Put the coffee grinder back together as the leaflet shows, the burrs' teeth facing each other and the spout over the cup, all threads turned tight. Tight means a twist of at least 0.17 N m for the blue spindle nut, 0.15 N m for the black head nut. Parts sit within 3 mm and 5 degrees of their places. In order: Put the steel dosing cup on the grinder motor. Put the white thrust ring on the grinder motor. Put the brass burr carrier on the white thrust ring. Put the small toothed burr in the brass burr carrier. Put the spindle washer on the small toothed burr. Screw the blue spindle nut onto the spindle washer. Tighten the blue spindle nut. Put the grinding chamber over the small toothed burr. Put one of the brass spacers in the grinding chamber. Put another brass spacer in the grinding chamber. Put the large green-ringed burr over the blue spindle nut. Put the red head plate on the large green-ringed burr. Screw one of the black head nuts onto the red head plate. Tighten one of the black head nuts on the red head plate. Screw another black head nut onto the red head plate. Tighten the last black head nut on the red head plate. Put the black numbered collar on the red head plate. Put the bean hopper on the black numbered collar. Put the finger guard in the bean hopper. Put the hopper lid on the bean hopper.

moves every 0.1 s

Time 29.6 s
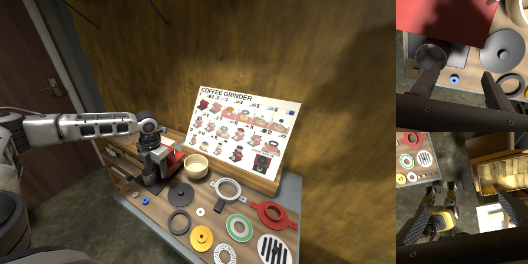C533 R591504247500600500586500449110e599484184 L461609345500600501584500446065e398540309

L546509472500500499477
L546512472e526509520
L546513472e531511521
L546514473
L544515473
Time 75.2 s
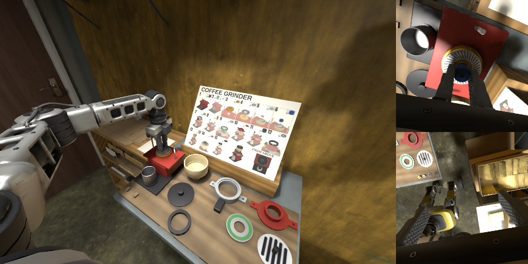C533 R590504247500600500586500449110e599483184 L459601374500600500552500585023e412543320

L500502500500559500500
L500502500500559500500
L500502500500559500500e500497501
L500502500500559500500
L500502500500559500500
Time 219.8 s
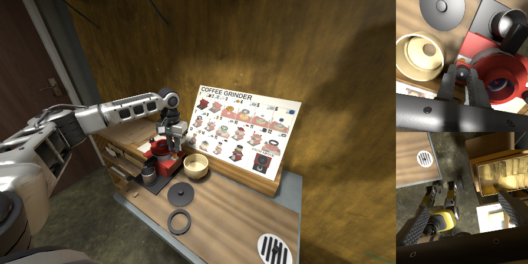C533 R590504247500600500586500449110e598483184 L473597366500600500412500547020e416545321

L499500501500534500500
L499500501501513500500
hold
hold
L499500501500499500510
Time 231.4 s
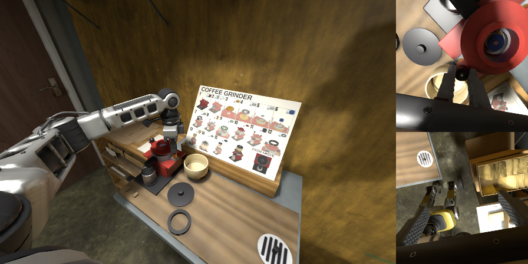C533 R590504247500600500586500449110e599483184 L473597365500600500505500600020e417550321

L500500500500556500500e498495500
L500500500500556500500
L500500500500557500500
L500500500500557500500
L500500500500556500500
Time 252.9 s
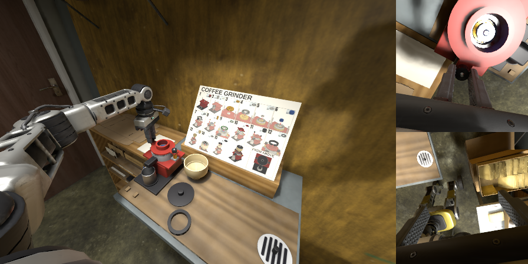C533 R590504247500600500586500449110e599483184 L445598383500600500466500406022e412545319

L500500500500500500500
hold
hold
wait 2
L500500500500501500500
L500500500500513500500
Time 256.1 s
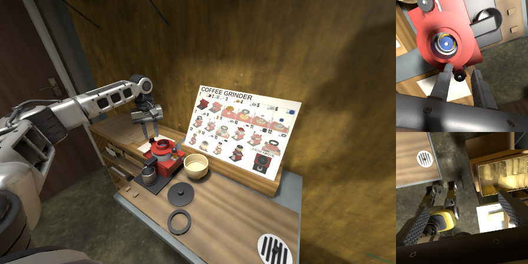C533 R590504247500600500586500449110e599483184 L449587375500600500408500461031e409541317

L522497457500501500500
L524507454499502500500
L524513454499502500540
L523517455499502500540
L523520456499501499540
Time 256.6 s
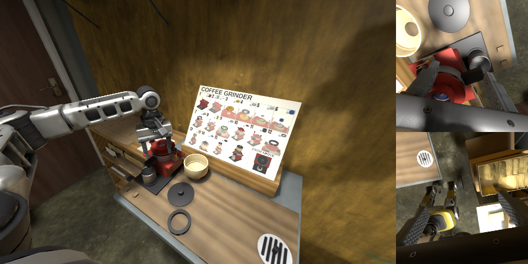C533 R590504247500600500586500449110e599483184 L462593351500600500407500464084e402541312

L522522457499501499521
L522524458500502500500
L522525458500502500500
L521526459
L520527460499502500500e509510506
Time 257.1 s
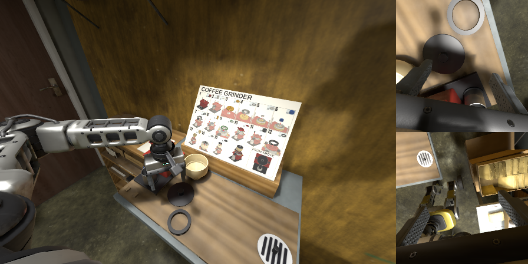C533 R590504247500600500586500449110e599483184 L474606328500600500406500466092e403546312

L520527462
L518526466500502500500
L514524472
L510519481500502499500
L506514488
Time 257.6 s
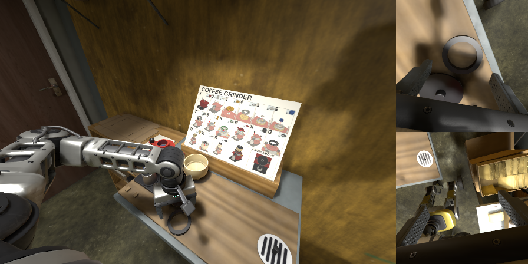C533 R590504247500600500586500449110e599483184 L481619313500600500405500469092e409554315

L503508494500501500500
hold
hold
hold
hold
L500509500
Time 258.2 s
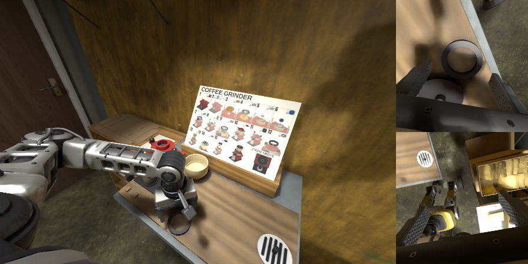C533 R590504247500600500586500449110e599483184 L482620312500600500405500470092e410555315

L500519500
L499523500
L499521500
L500516500
L500512499
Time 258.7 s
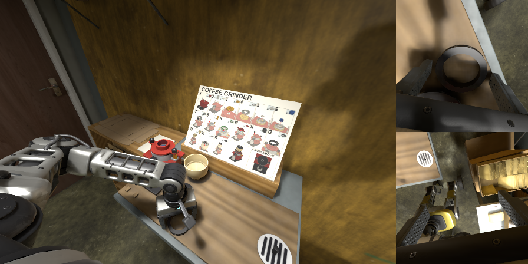C533 R590504247500600500586500449110e599483184 L482631312500600500405500470092e411559314

L500508500
L500504500
hold
hold
L500500500500500500460
L500500500500500500460
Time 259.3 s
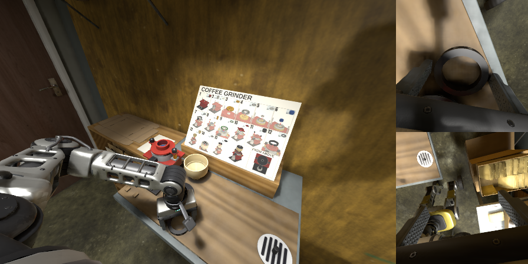C533 R590504247500600500586500449110e599483184 L482633312500600500405500470086e412560314

L500500500500500500460
L500500500500500500490
L500500500500500500490
L500500500500500500490
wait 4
L500490501
L500478502
L498466507
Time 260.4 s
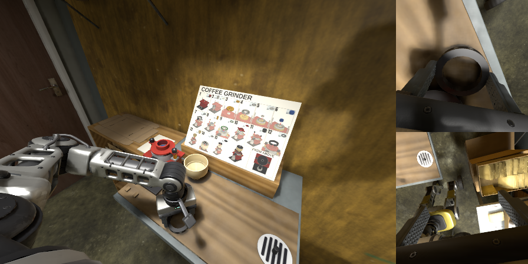C533 R590504247500600500586500449110e599483184 L482628312500600500405500470078e411558314

L495459514
L492457523
L489458530
L487461537
L485465541
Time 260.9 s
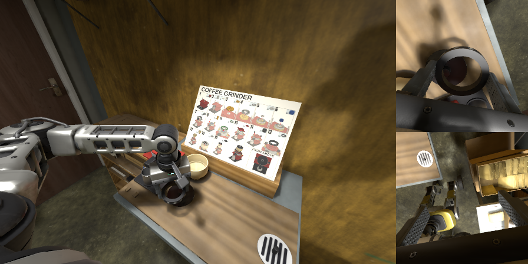C533 R590504247500600500586500449110e599483184 L477606326500600500405500470078e406547314

L484470544
L484474546
L483477547
L482480549500500500500
L482484550
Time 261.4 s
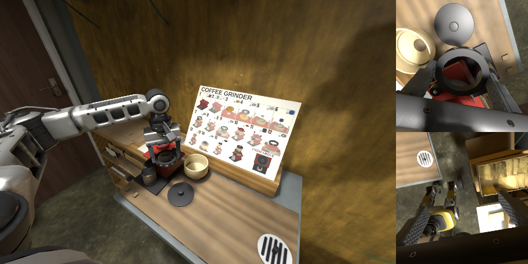C533 R590504247500600500586500449110e599483184 L468592351500600499405500470078e406543315

L482489550e513497510
L484496545e514498510
L487502538e513499509
L491508526
L495512515
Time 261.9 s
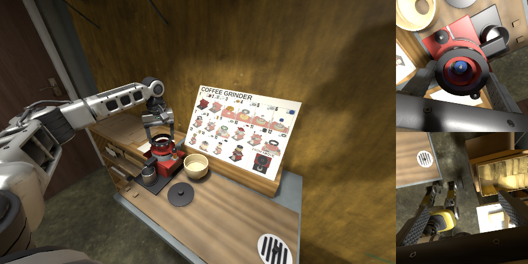C533 R591504247500600500586500449110e599483184 L460590373501600499405500470078e412542319

L498509507
hold
hold
hold
hold
L500501500
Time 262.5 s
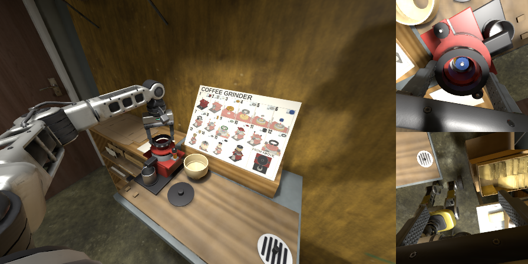C533 R590504247500600500586500449110e599483184 L459592374500600500405500470078e413543320

L500502500
L500503500
L500503500
L500503500
L500503500
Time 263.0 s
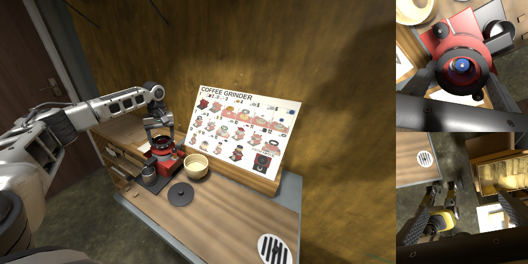C533 R590504247500600500586500449110e599483184 L459594375500600500405500470078e413543320

L500503500
L500503500
L500504500
L500505500
L500505500
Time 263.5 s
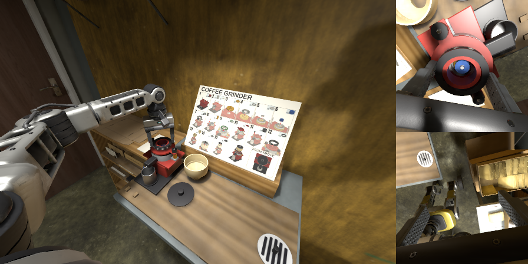C533 R590504247500600500586500449110e599483184 L459596375500600500405500470078e413544319

L500505500
L500506500
L500506499
L500504499
L500502500
hold
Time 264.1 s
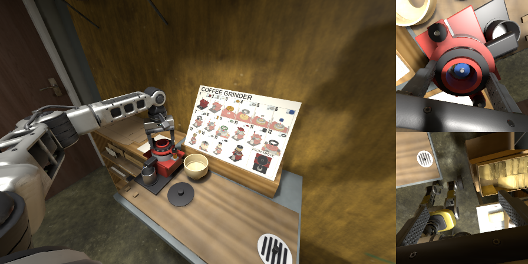C533 R590504247500600500586500449110e599483184 L459598374500600500405500470078e413545319

hold
L500500500
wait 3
L500500500500500500512
hold
hold
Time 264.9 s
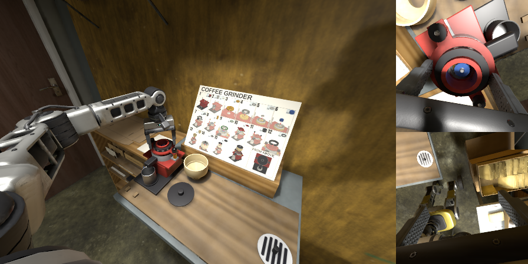C533 R590504247500600500586500449110e599483184 L459598374500600500405500470090e413545319

hold
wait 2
L501492500
L505483499
L516477495
L528477491
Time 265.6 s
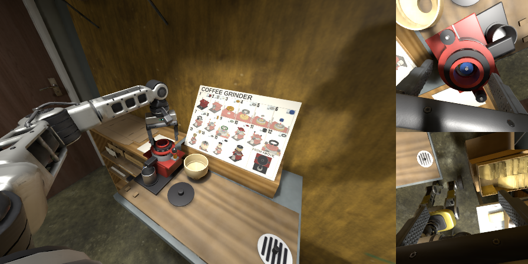C533 R590504247500600500586500449110e599483184 L464591373500600500405500470090e414544320

L538482487
L544489485500500500521
L546497484
L546503485
L542514486
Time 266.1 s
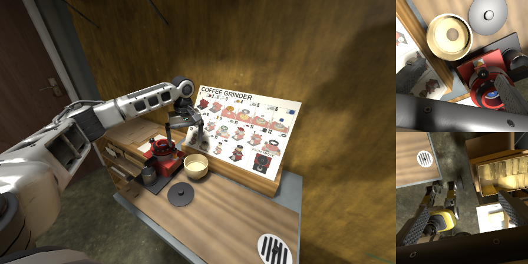C533 R590504247500600500586500449110e599483184 L488588365500600500405500470110e426545326

L536525488
L522532492e513510502
L508533497
L500527500
L499520500500500500500
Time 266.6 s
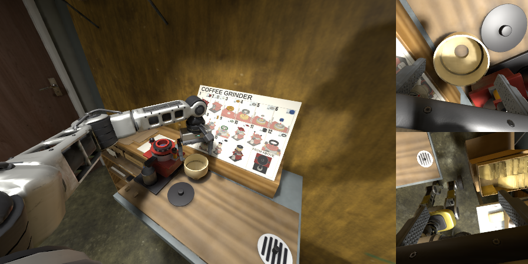C533 R590504247500600500586500449110e599483184 L495603362500600500405500470110e433550327

L500510500
hold
hold
hold
L500509501
L500518501
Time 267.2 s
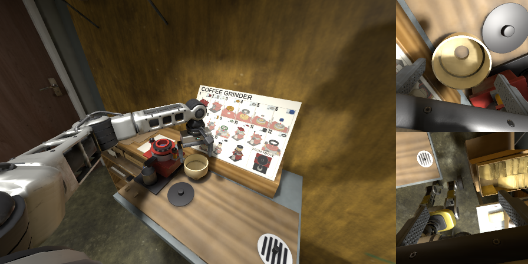C533 R590504247500600500586500449110e599483184 L495606362500600500405500470110e433552326

L500523500
L500521500
L500517500
L500513500
L500508500
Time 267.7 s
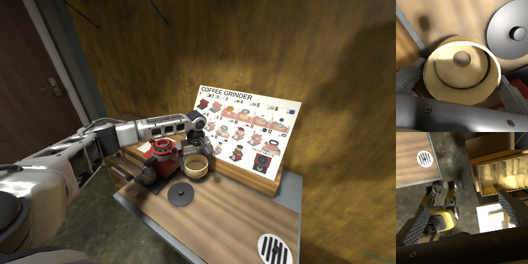C533 R590504247500600500586500449110e599483184 L495616362500600500405500470110e434556325

L500504500
hold
hold
hold
L500500500500500500460
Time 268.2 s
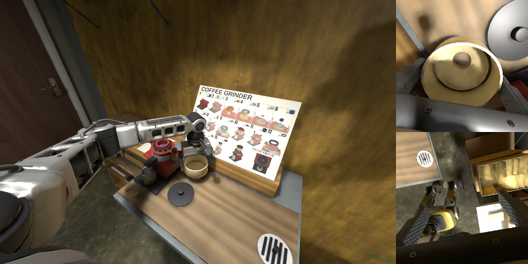C533 R590504247500600500586500449110e599483184 L495618362500600500405500470106e434556325

L500500500500500500460
L500500500500500500490
L500500500500500500490
L500500500500500500490
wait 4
L500489500
L500477500
R500500500 L500463500
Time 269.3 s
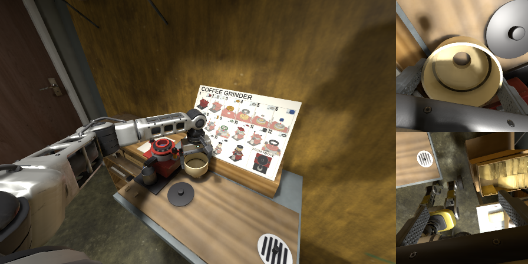C533 R590504247500600500586500449110e599483184 L496613362500600500405500470104e433555326

L500455500
L500448501
L498445500e499477504
L491445503e496475503
L482449506
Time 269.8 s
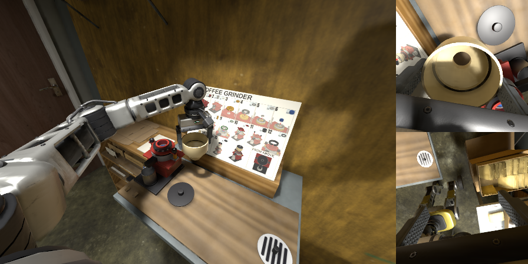C533 R590504247500600500586500449110e598483184 L494585363500600500405500470104e432544328

L470459510
L459469514
L451483517
L450495517
L455505515
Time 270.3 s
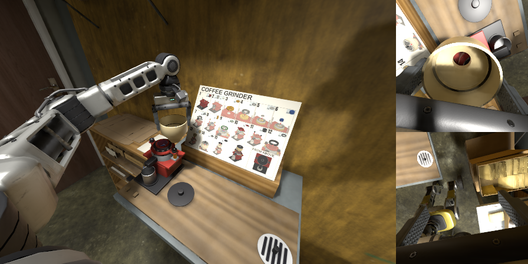C533 R590504247500600500586500449110e599483184 L472572370500600500405500470104e421538324

L463510512
L474513509
L484513506
L493509502
hold
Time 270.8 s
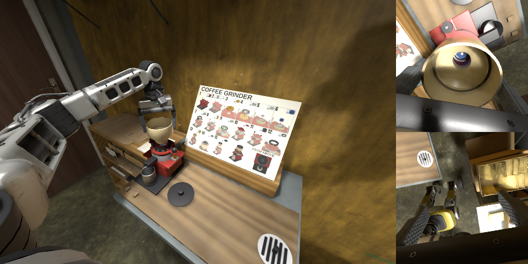C533 R590504247500600500586500449110e599483184 L459577374500600500405500470104e414539321

hold
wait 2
L500501500
L500502500
L500502500
L500502500
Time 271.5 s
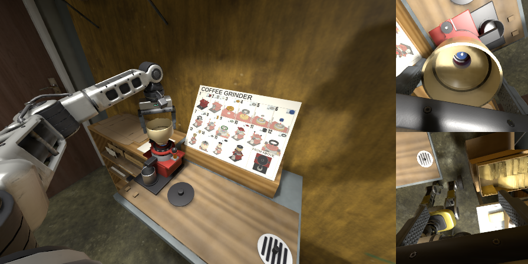C533 R590504247500600500586500449110e599483184 L459578374500600500405500470104e414540321

L500503500
L500503500
L500503500
L500503500
L500504500
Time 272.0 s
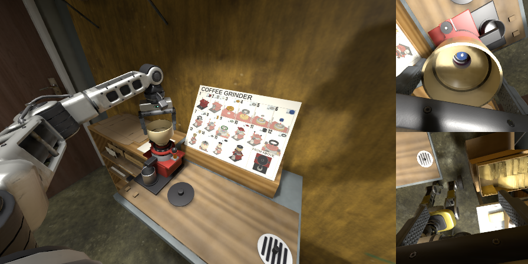C533 R590504247500600500586500449110e599483184 L459580374500600500405500470104e414540321

L500505500
L500506500
L500505500
L500503500
hold
hold
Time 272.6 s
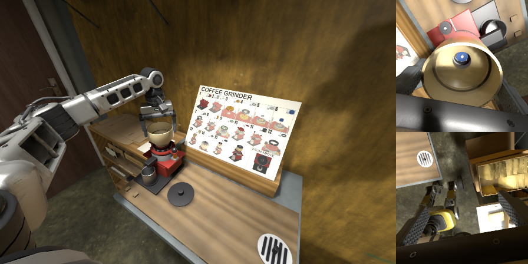C533 R590504247500600500586500449110e599483184 L459582375500600500405500470104e414541320

L500502500500500500510
hold
hold
hold
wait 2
L500489500
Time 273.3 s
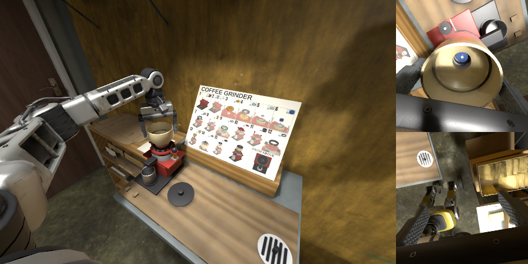C533 R590504247500600500586500449110e599483184 L459583375500600500405500470110e414541320

L500477499
L503467497e503486503
L508464493e506487504
L522478482e507495504
L535498470e506503503
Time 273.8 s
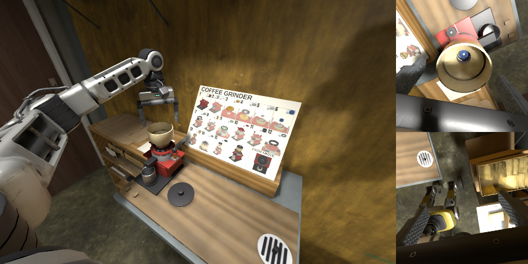C533 R590504247500600500586500449110e599483184 L464569371500600500405500470110e416537322

L540511464e506506503
L541514464
L541516465
L540518465
L539519465
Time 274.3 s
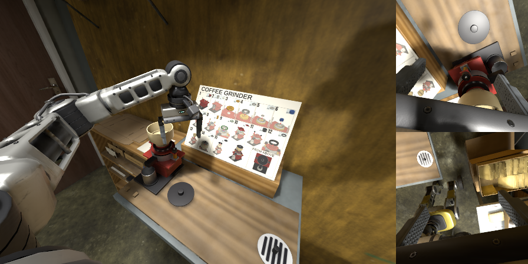C533 R590504247500600500586500449110e598483184 L486576351499600501405500470110e422541325

L539519465499500499460
L540519466499500499460
L540520466500500500460
L539521466500500500460e531509506
L538521466500500500465
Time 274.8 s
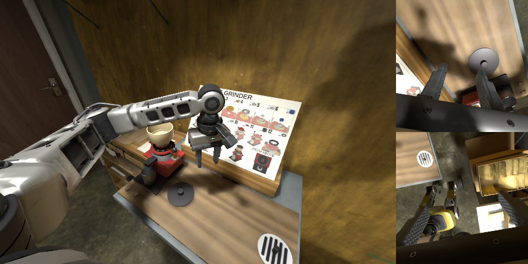C533 R591504247500600500586500449110e598483184 L507587333499600500405500470032e437547328

L539521466
L539522466
L538522467
L538522467
L538523466
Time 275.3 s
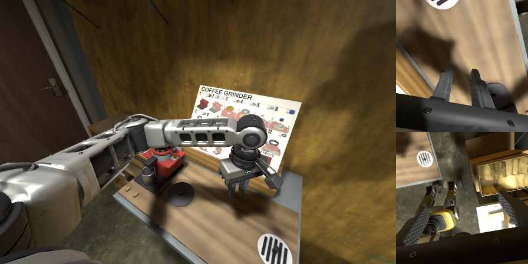C533 R590504247500600500586500449110e598483184 L528599314499600500405499470026e458554327

L538524466
L538524467
L537524468500500499500
L532522472
L527520477
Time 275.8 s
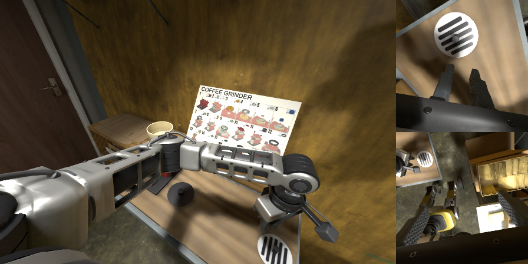C533 R590504247500600500586500449110e598483184 L548612297500600500405500470026e480562319

L519516483
L512513489
L506508495
hold
hold
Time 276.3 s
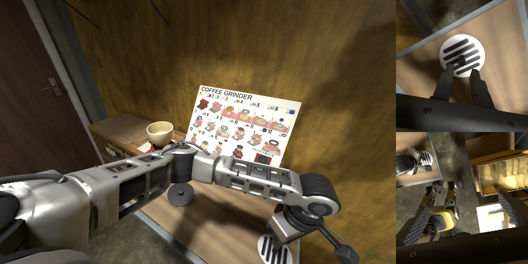C533 R590504247500600500586500449110e598483184 L554617291500600500405500470026e486564315

hold
L500509500
L500518499
L500522499
L500521500
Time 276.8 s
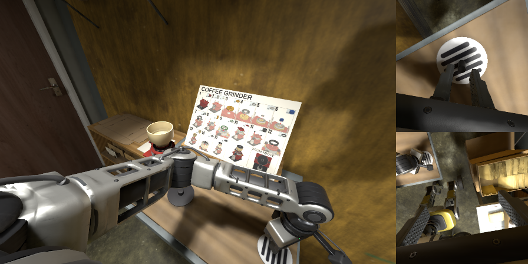C533 R590504247500600500586500449110e599483184 L554625291500600500405500470026e485567313

L500517500
L500512500
L500508501
L500504500
hold
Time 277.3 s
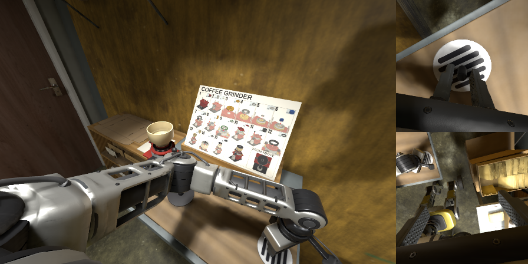C533 R590504247500600500586500449110e599483184 L554630291500600500405500470026e485570312

hold
L500500500500500500474
hold
hold
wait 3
L493494506
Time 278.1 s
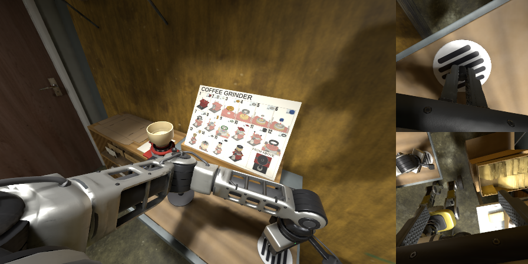C533 R590504247500600500586500449110e599483184 L554630291500600500405500470013e485570312

L486487512e486491513
L479480519
L473475523
L469471527
L467469529
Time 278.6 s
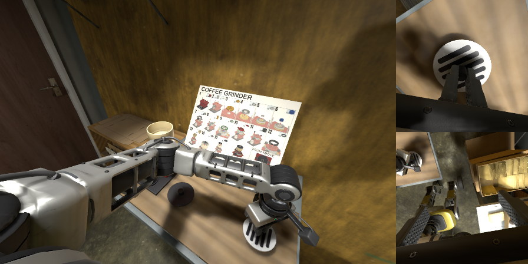C533 R590504247500600500586500449110e599483184 L542619302501600500405501470013e472564321

L466469530
L466470530
L466470531
L465470531
L465470531
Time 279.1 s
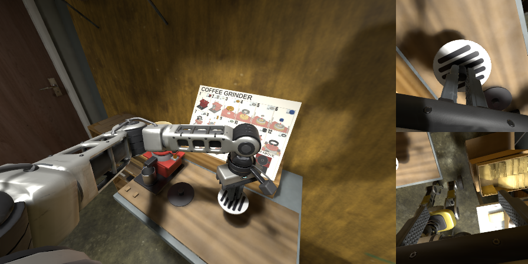C533 R590504247500600500586500449110e599483184 L523602318501600500405501470013e452555328

L465471531
L466471531
L465471531
L465471531
L464472531
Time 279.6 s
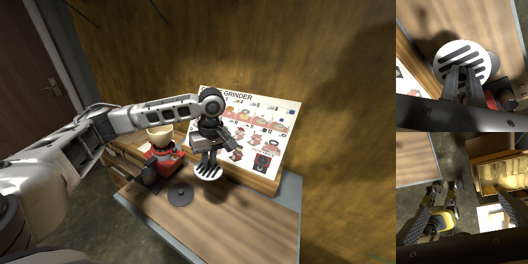C533 R590504247500600500586500449110e599483184 L504586335500600500405501470013e434546328

L464473532e475482495
L464474532
L463475532
L463476532
L463477533
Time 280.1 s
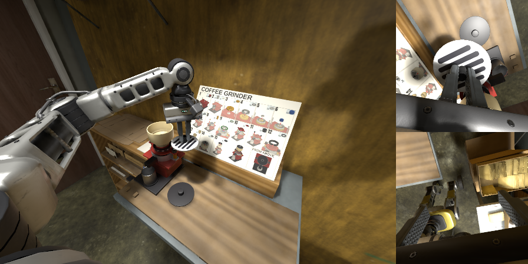C533 R590504247500600500586500449110e599483184 L484572353500600500405500470013e421538324

L462479534e486484495
L461482535e489484494
L461488534e492491496
L466499530e495497497
L473509524
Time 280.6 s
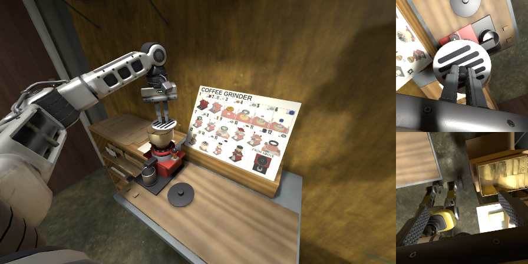C533 R590504247500600500586500449110e599483184 L464565371501600500405500470013e416533322

L484515514
L493517506
L498511502
hold
hold
hold
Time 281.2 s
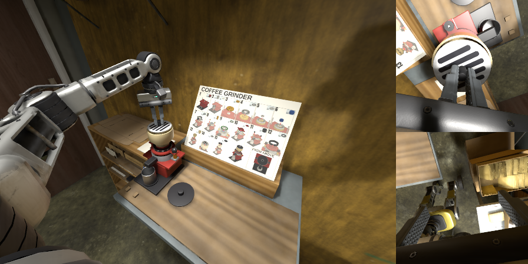C533 R590504247500600500586500449110e599483184 L459571375500600500405500470013e414535321

L500501500
L500502500
L500504499
L500505499
L500505500
